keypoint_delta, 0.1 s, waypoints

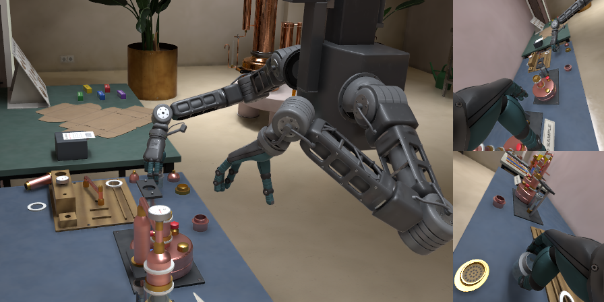R -205 796 1846, 0 100 1, -18 0 -98, 40, tips 15 19 124, 23 73 125, 6 74 125, -10 42 56. L 71 518 1149, 0 100 0, 82 0 -58, 96, tips 15 12 123, 21 -106 124, 4 -106 125, -13 -107 122. Base. Camera 851, 2 35 94, 100 -5 0

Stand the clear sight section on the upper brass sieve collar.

R500496495499500484504500512t501517497i499491498m500491497r500499500 L499499500502501501501501500
